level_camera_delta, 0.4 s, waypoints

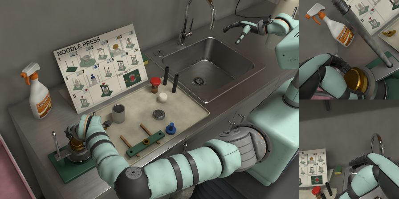R 408 652 1064, -76 60 -26, -35 -3 94, 81, tips 13 -10 103, 18 89 104, 3 90 105. L -201 884 633, 0 100 0, 78 0 -62, 53, tips 13 -7 105, 18 -72 106, 4 -72 105. Base. Camera 996, 6 71 70, 100 -8 0

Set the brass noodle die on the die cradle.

R501500500500500500500 L500498502500500500485t501477497i500514499m499509499 B500500500
